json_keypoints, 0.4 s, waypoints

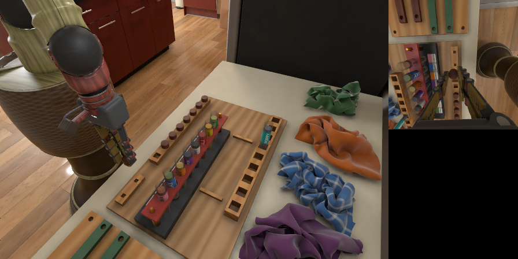R 460 -251 145, 6 -1 -100, -98 21 -6, 24. Camera 759 -543 595, -25 67 -70, 95 31 -4
{"arm": {"points": [452.0, -250.5, 264.7, 481.2, -256.0, 146.3, 437.9, -246.8, 143.5]}}

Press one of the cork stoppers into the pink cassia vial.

{"arm": {"points": [491.4, -290.5, 321.4, 515.2, -296.0, 202.7, 481.2, -288.8, 200.6]}}
